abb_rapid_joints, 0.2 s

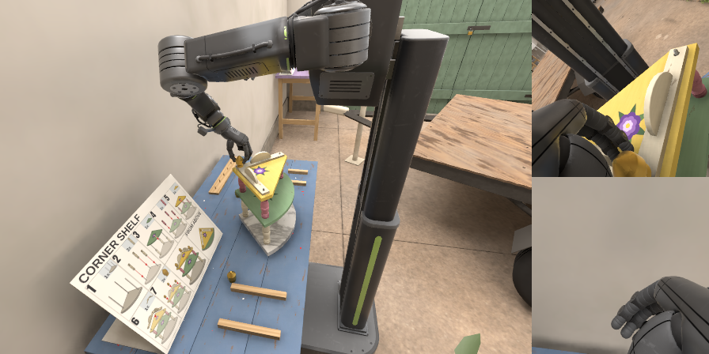R joints 25 111 -51 123 100 -12 39, 422 -381 471, 14 52 -85, 96 -26 0, 30, tips 13 18 104, 17 61 105, 3 60 105, -10 61 102, -24 62 92. L joints 85 8 -123 83 128 -68 -118, 360 3 286, 1 0 -100, 100 7 1, 21, tips 12 -21 104, 20 -55 105, 5 -55 105, -8 -33 54, -18 -33 48. Torso joints 934. Base. Camera 87 742 729, 20 -81 -55, -98 -21 -4
T_ROB_R: MoveAbsJ [24.9,110.9,-51.3,122.7,100.0,-11.7,39.1], vmax, fine, tool0;
T_ROB_R: g_MoveTo 30.4;
T_ROB_R: Set_thumb [12.9,17.7,104.4];
T_ROB_R: Set_index [17.1,60.9,105.3];
T_ROB_R: Set_middle [3.3,60.4,105.1];
T_ROB_R: Set_ring [-10.1,60.9,102.3];
T_ROB_R: Set_little [-23.6,62.3,92.0];
T_ROB_L: MoveAbsJ [84.6,7.6,-123.2,83.4,127.5,-67.6,-117.7], vmax, fine, tool0;
T_ROB_L: g_MoveTo 21.3;
T_ROB_L: Set_thumb [11.9,-20.9,104.2];
T_ROB_L: Set_index [20.1,-55.0,105.4];
T_ROB_L: Set_middle [5.1,-54.6,105.3];
T_ROB_L: Set_ring [-8.1,-33.5,53.6];
T_ROB_L: Set_little [-17.8,-33.2,48.2];
Set_torso [934.3];
Set_base [0.0,0.0,0.0];

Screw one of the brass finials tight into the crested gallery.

T_ROB_R: MoveAbsJ [25.0,111.1,-51.5,122.8,100.1,-11.7,39.0], vmax, fine, tool0;
T_ROB_R: g_MoveTo 30.8;
T_ROB_R: Set_index [17.1,61.3,105.1];
T_ROB_R: Set_middle [3.3,59.9,105.1];
T_ROB_R: Set_ring [-10.0,60.2,102.2];
T_ROB_R: Set_little [-23.6,62.5,92.0];
T_ROB_L: MoveAbsJ [84.5,6.1,-123.1,82.4,126.3,-70.6,-122.0], vmax, fine, tool0;
T_ROB_L: g_MoveTo 6.7;
T_ROB_L: Set_thumb [13.9,-30.5,102.3];
T_ROB_L: Set_index [19.2,-51.0,104.4];
T_ROB_L: Set_middle [5.1,-50.6,103.3];
T_ROB_L: Set_ring [-8.1,-33.5,52.4];
T_ROB_L: Set_little [-16.8,-33.2,46.9];
Set_base [0.1,0.1,0.0];
